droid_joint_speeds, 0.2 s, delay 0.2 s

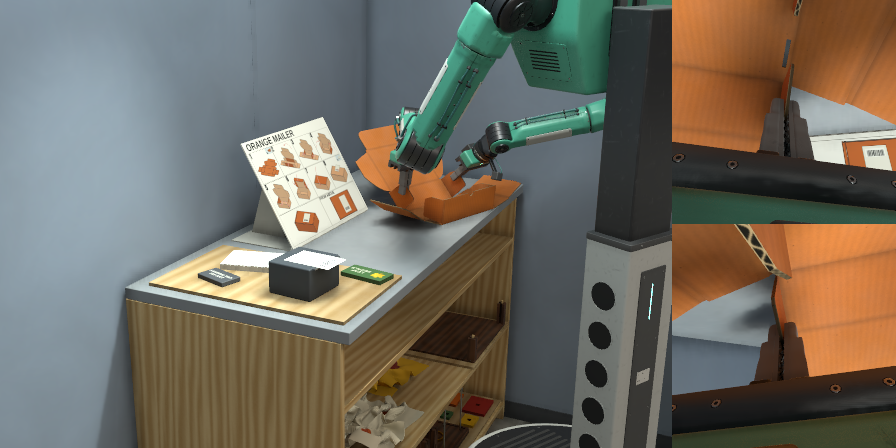R joints 27 30 -63 88 -5 -47 64, 629 -142 74, 73 11 -68, -15 99 1, 2. L joints 27 10 -43 79 19 -86 46, 596 87 74, 16 2 -99, -14 99 0, 2. Torso joints 928. Base. Camera -1298 1627 730, 79 -54 -30, -57 -82 0

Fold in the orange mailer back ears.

[-0.10, -0.22, -0.09, 0.10, -0.24, -0.27, 0.11, 1.00, -0.25, 0.33, 0.11, 0.39, 0.09, -0.01, -0.04, 1.00, 0.000, 0.000, 0.000, 0.00]
